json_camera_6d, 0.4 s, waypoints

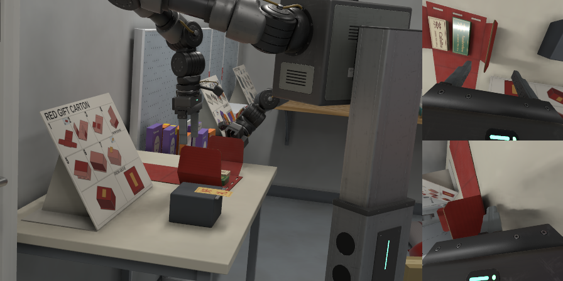R 29 58 2133, -57 69 -45, 12 61 78, 0. L -63 -11 1796, 1 98 21, -28 20 -94, 89. Base. Camera 506, 7 -98 -20
{"right": {"position": [0.029, 0.058, 2.133], "rotation": [-0.815, -0.386, 0.431, 0.122, 0.613, 0.780], "gripper": 0.000}, "left": {"position": [-0.063, -0.011, 1.796], "rotation": [0.961, 0.051, -0.272, -0.277, 0.203, -0.939], "gripper": 0.089}, "base": [0.000, 0.000, 0.000]}

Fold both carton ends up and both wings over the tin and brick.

{"right": {"position": [0.030, 0.059, 2.134], "rotation": [-0.817, -0.386, 0.429, 0.120, 0.613, 0.781], "gripper": 0.000}, "left": {"position": [-0.061, -0.003, 1.805], "rotation": [0.962, 0.056, -0.268, -0.273, 0.154, -0.949], "gripper": 0.072}, "base": [0.000, 0.000, 0.000]}
